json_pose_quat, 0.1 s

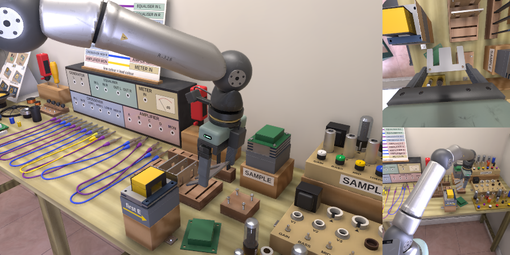R 537 -392 158, 0 13 -99, 100 0 0, 95. Camera 22 -727 539, 72 56 -41, 61 -79 -3
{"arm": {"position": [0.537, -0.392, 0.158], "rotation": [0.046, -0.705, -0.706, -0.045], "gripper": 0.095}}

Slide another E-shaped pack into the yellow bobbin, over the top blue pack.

{"arm": {"position": [0.511, -0.399, 0.153], "rotation": [0.101, -0.699, -0.700, -0.102], "gripper": 0.085}}
